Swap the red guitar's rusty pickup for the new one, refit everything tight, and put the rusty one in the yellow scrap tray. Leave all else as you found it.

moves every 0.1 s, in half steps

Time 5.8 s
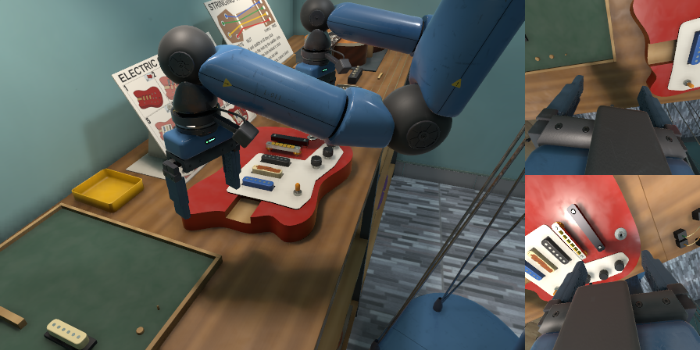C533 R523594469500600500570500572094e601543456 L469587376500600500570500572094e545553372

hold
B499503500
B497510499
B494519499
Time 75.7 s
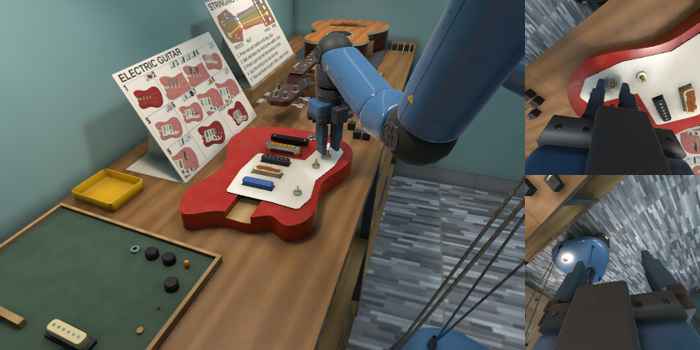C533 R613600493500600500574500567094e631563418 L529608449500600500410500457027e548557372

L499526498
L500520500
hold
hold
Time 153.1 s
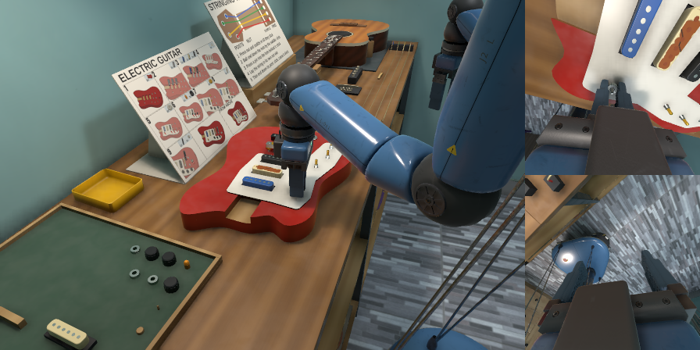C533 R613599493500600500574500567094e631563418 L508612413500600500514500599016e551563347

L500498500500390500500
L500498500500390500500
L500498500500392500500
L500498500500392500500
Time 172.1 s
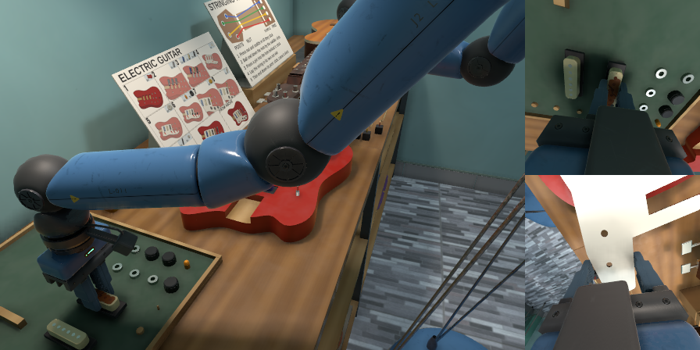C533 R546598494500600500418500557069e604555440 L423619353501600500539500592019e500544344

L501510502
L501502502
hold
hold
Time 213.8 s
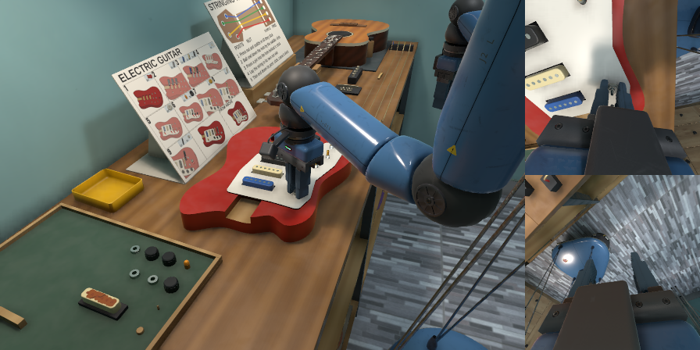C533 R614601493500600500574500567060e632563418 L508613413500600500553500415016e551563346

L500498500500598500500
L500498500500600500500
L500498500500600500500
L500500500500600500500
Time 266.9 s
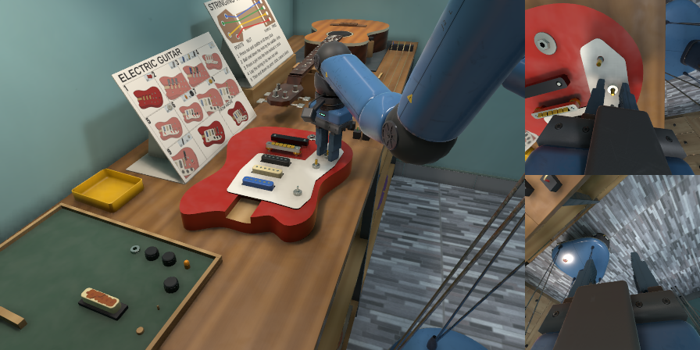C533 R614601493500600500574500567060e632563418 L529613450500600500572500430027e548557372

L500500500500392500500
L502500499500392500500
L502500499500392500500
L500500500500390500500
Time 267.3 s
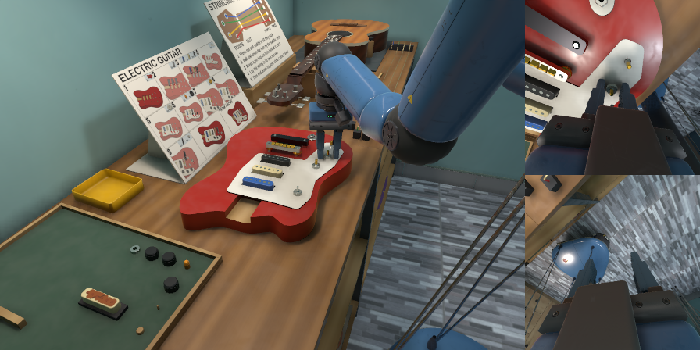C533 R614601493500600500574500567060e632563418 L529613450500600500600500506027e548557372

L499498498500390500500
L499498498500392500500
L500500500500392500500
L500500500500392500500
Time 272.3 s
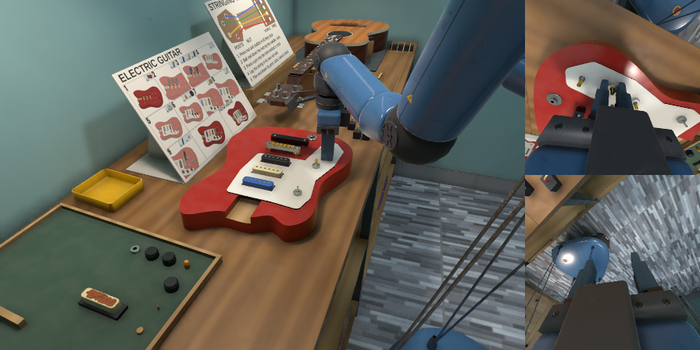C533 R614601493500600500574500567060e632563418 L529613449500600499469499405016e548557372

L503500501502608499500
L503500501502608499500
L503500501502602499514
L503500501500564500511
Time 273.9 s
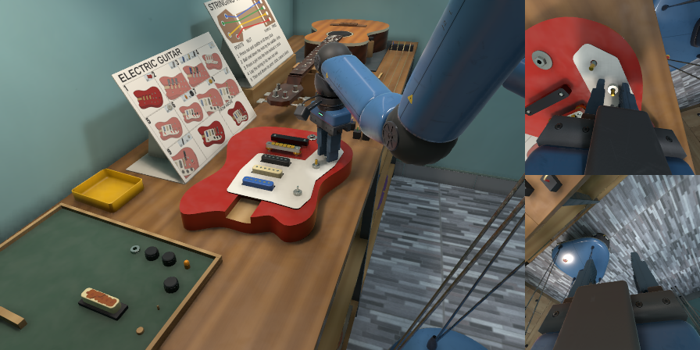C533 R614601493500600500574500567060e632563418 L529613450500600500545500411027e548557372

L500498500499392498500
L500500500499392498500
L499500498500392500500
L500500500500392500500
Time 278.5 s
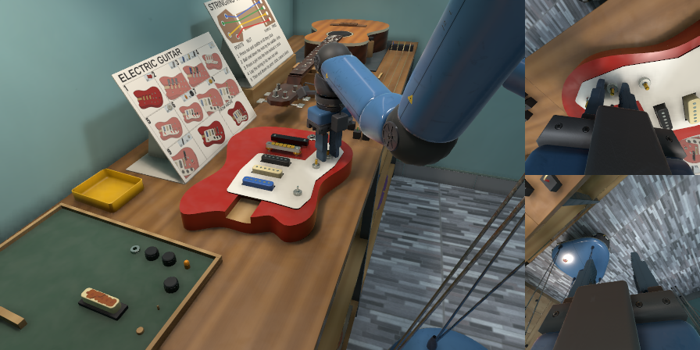C533 R614601493500600500574500567060e632563418 L529613450500600500412500452027e548557372

L500498500500454500500
L500500500500414500500
L500500500500396500500
L500500500500392500500
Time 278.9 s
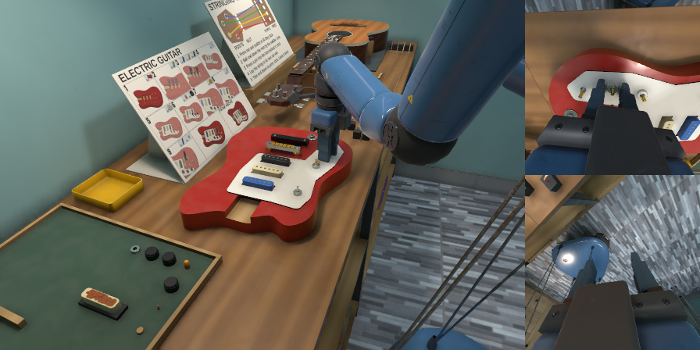C533 R614601493500600500574500567060e632563418 L529613450500600500450500413027e548557372

L500500500500392500500
L500500500500392500500
L502498499500392500500
L502498499500392500500
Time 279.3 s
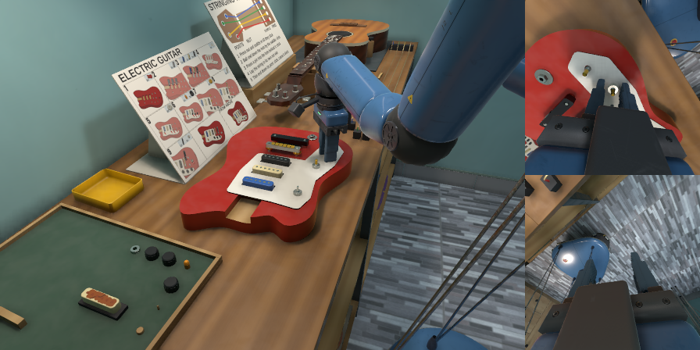C533 R614601493500600500574500567060e632563418 L529613450500600500531500405027e548557372

L500500500499392498500
L500500500499392498500
L500500500500394500500
L500500500500394500500
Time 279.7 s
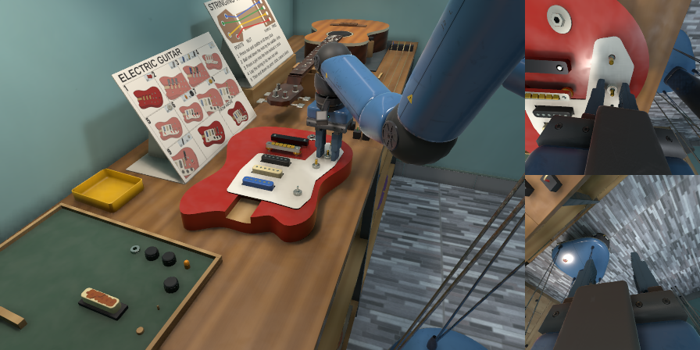C533 R614601493500600500574500567060e632563418 L529613450500600500586500449027e548557372

L500500500500392500500
L500498500500400500500
L500498500500438500500
hold
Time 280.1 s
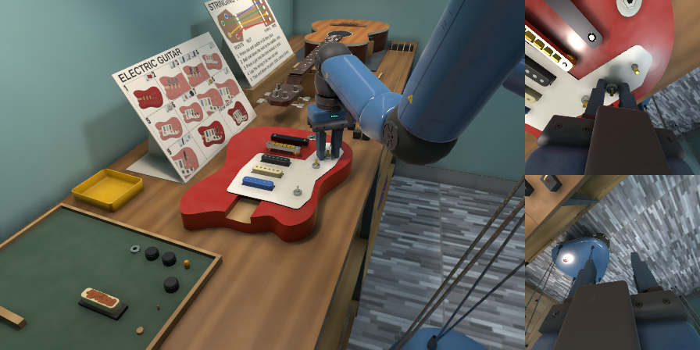C533 R614601493500600500574500567060e632563418 L529613450500600500598500522027e548557372

hold
L499500498500500500473
hold
hold
hold
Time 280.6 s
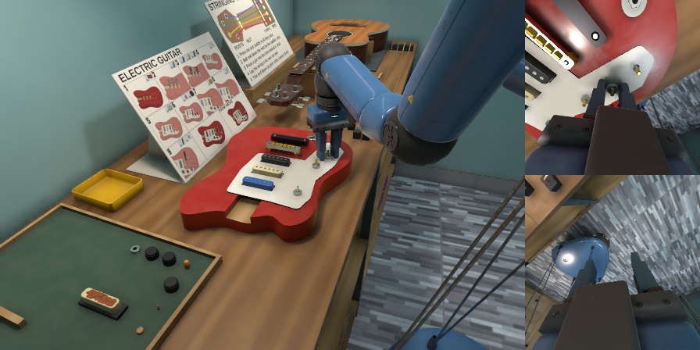C533 R614601493500600500574500567060e632563418 L529613450500600500597500526018e548557372

hold
hold
L500500500500504500500
L500500500500520500500
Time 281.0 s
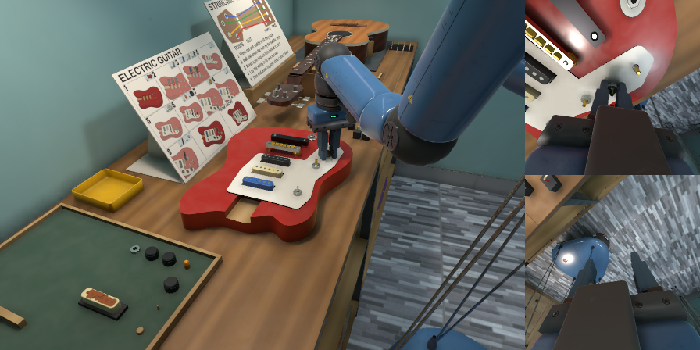C533 R614601493500600500574500567060e632563418 L529613450500600500597500523016e548557372

L500500500500536500500
L500500500500528500500
L500500500500512500500
hold
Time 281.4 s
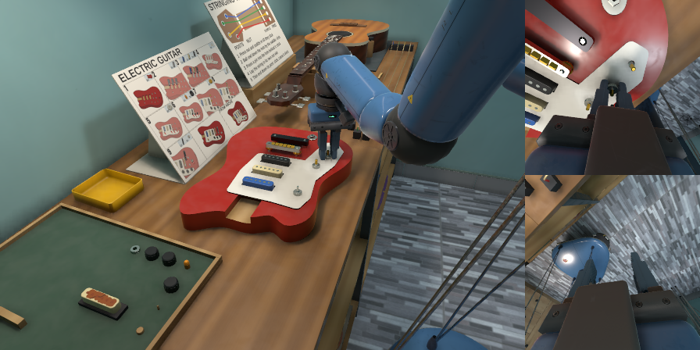C533 R614601493500600500574500567060e632563418 L529613450500600500600500507017e548557372

hold
L500500500500500500515
L500500500500500500510
hold
hold
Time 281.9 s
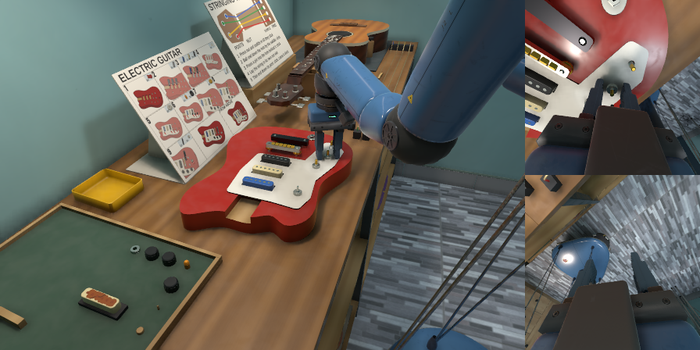C533 R614601493500600500574500567060e632563418 L529613450500600500600500507032e548557372

hold
hold
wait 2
L500488500
L499474498
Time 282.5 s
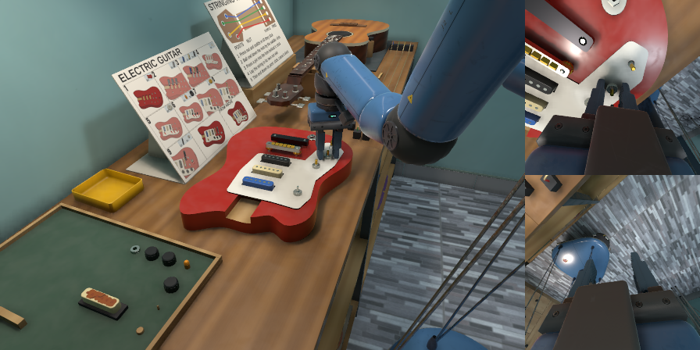C533 R614601493500600500574500567060e632563418 L529612450500600500600500507027e548557372

L500466500
L496464495
L468466481500498500500
L436474459500494500500
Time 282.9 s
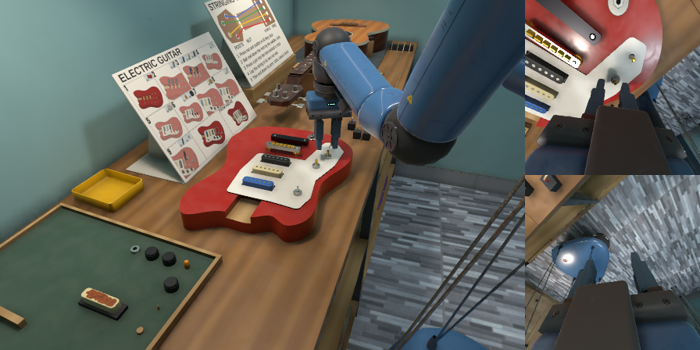C533 R614601493500600500574500567060e632563418 L526605448500600500600500507027e547557371

L412484443500488500500
L397492434498480501500
L392498432498472501500
L392500432500466500500
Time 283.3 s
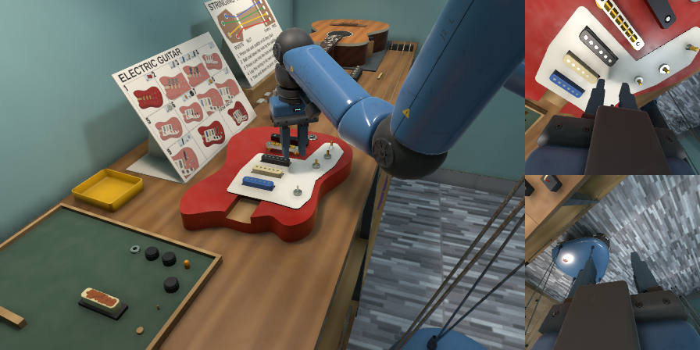C533 R614601493500600500574500567060e632563418 L505602434500600500598500522027e542558365

L393500434500464500500
L393500434498464501500
L392498432498464501500
L392498432499462503500
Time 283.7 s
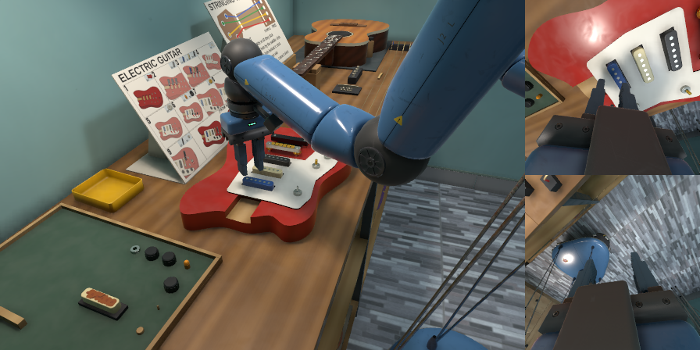C533 R614601493499600500574500567060e632563418 L481602419501600500588499548027e534558362

L392500432499462503500
L390500433500464500500
L390500433500464500500
L392500432499464503500
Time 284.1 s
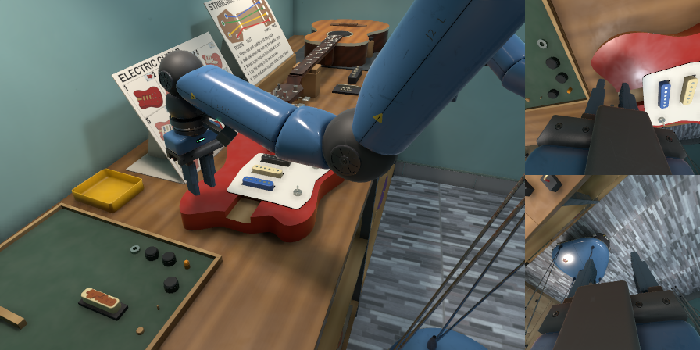C533 R614601493500600500574500567060e632563418 L457602404501600501571499570027e522554360

L393506434499464503500
L395516435498464501500
L404534440498466501500
L417550450501470502500
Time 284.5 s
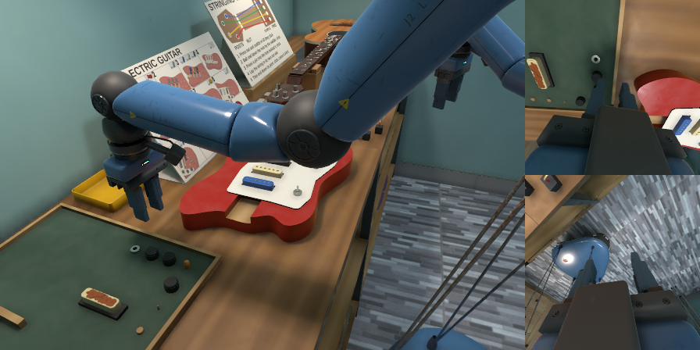C533 R614601493500600500574500567060e632563418 L434607389501600500549500587027e507547359

L448552469501480502500
L479544487499488503500
L495526498499494503500
hold
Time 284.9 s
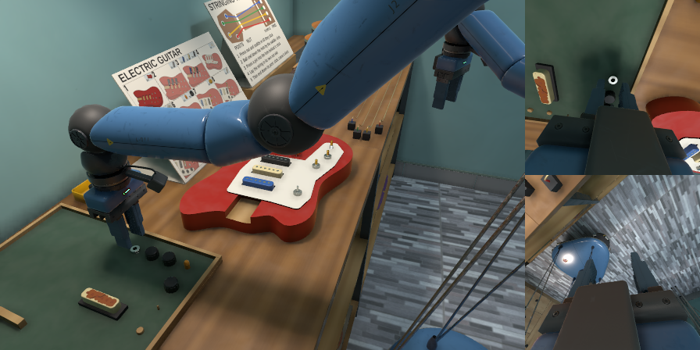C533 R614601493500600500574500567060e632563418 L427616385501600500540500592027e501542358

hold
hold
L500520500
L500536500
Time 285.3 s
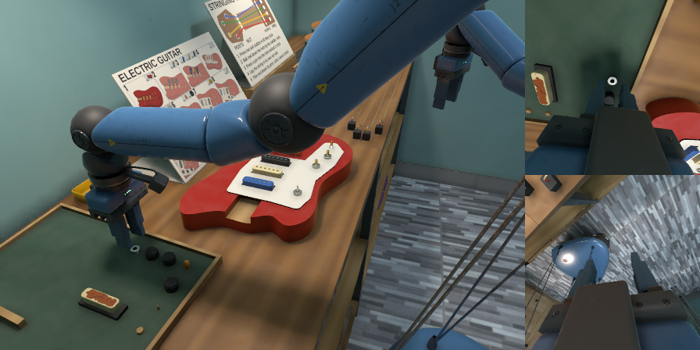C533 R614601493500600500574500567060e632563418 L427616385500600500540500592027e500542358

L501534502
L499524503
L500512500
hold
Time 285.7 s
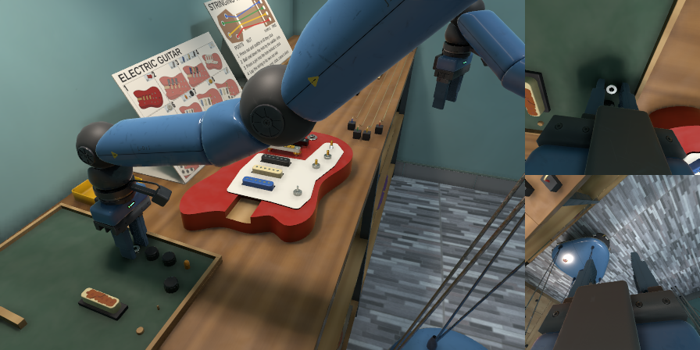C533 R614601493500600500574500567060e632563418 L427624385500600500540500592027e498540359

hold
L500500500500500500473
hold
hold
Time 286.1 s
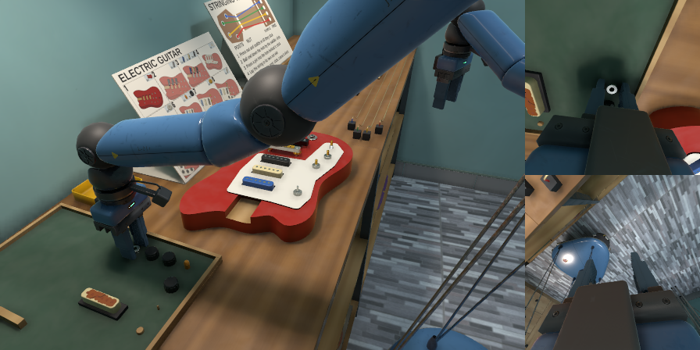C533 R614601493500600500574500567060e632563418 L427624385500600500540500592027e498540359

hold
hold
hold
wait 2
L500488500
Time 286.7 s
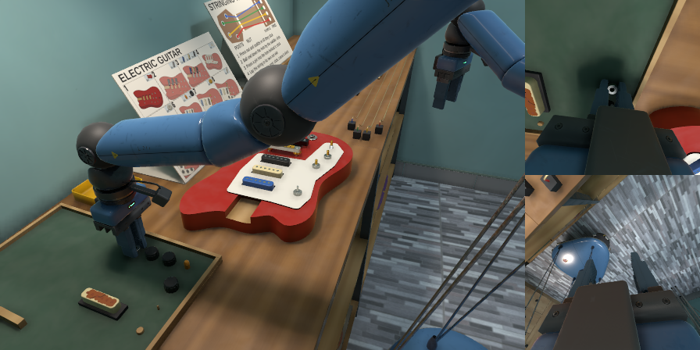C533 R614601493500600500574500567060e632563418 L427624385500600500540500592016e498540359

L500472500
L505452502500498500500
L512434508500494500500
L530418520500486500500
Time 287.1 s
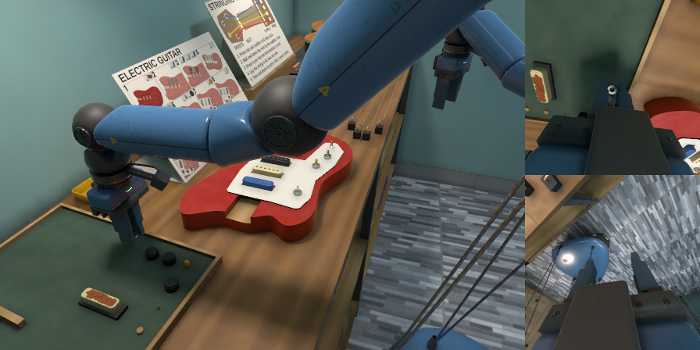C533 R614601493500600500574500567060e632563418 L428616386500600500538500592016e503543358

L551412535500476500500
L573430552499464498500
L589454563499454498500
L595476569499450498500
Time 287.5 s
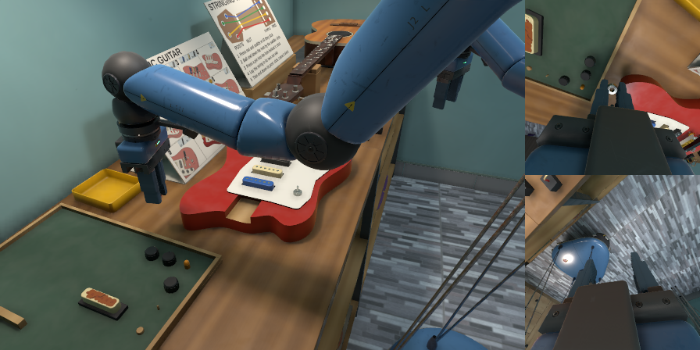C533 R614601493500600500574500567060e632563418 L440599395499600500517500598016e514550360

L598492570501448497500
L598498570501446497500
L598500570501444497500
L599500572500444500500
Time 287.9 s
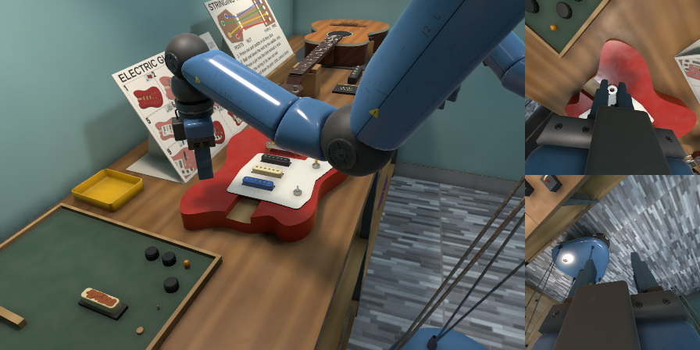C533 R614601493500600500574500567060e632563418 L462597410500600500477500597016e525555363

L601500571500446500500
L600500569502446499500
L598502570501446497500
L596500571501446497500
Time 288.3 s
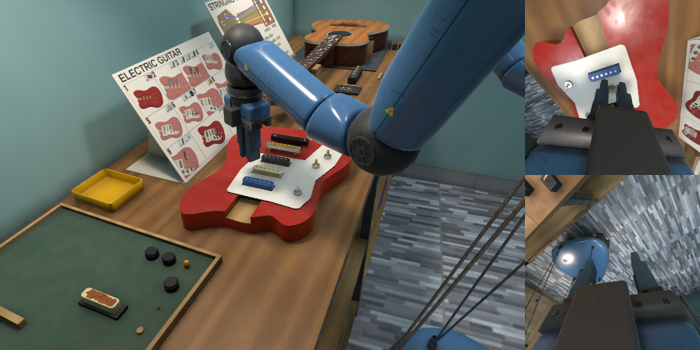C533 R614601493500600500574500567060e632563418 L486597428500600500435500576016e534556366

L598500570502446499500
L598500570500446500500
L598500570500446500500
L599498572502446499500
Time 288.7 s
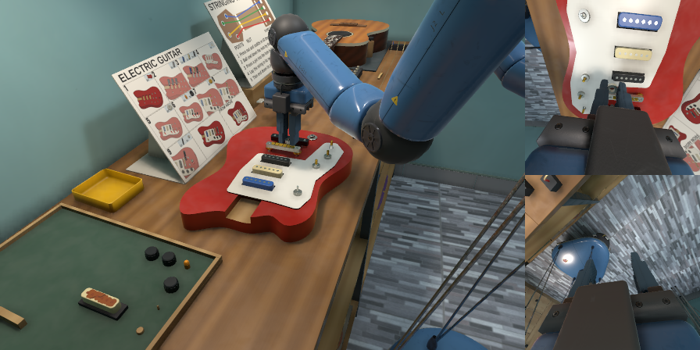C533 R614601493500600500574500567060e632563418 L508597443499600499410500544016e541555372

L598500570502448499500
L592500566502454499500
L583504561501462497500
L559510545499474498500
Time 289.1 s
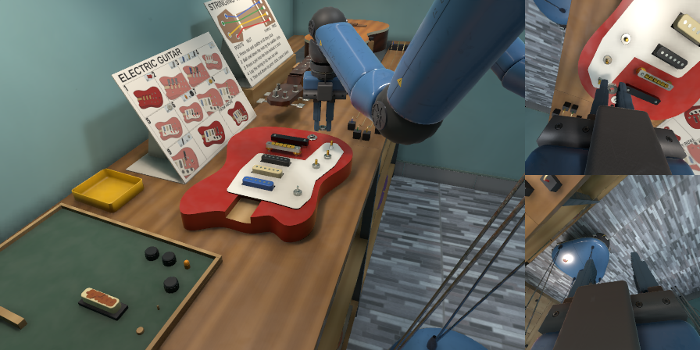C533 R614601493500600500574500567060e632563418 L528598458500600500401500510016e546552381

L534516525500486500500
L515510509502494499500
L505502502502498499500
hold
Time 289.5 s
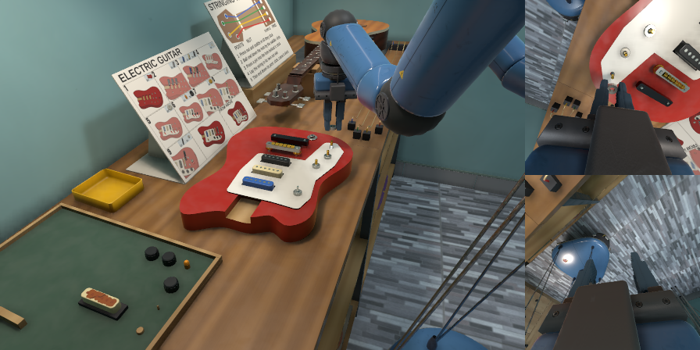C533 R614601493500600500574500567060e632563418 L533600461500600500400500503016e548551383

hold
L498520501
L497538499
L499538498
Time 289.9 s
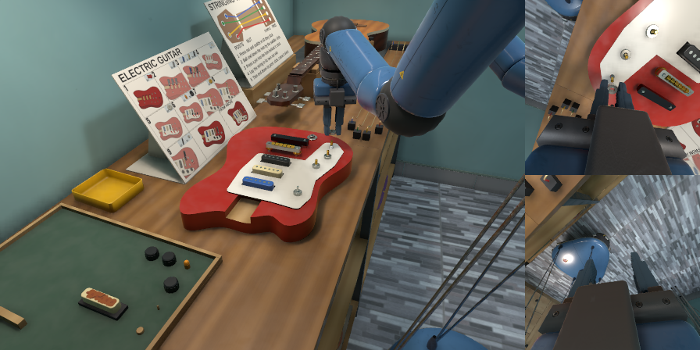C533 R614601493500600500574500567060e632563418 L533604461500600500400500503016e548551383

L499528498
L500524500
L500522500
L502520499
